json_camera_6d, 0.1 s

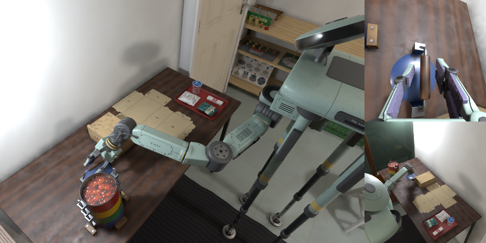R -368 187 979, -63 66 41, -68 -73 13, 43. Base. Camera 925, 8 -69 -72
{"arm": {"position": [-0.368, 0.187, 0.979], "rotation": [-0.379, 0.195, -0.905, -0.677, -0.725, 0.127], "gripper": 0.043}, "base": [0.000, 0.000, 0.000]}

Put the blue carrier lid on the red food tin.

{"arm": {"position": [-0.368, 0.187, 0.979], "rotation": [-0.378, 0.195, -0.905, -0.676, -0.726, 0.126], "gripper": 0.003}, "base": [0.000, 0.000, 0.000]}
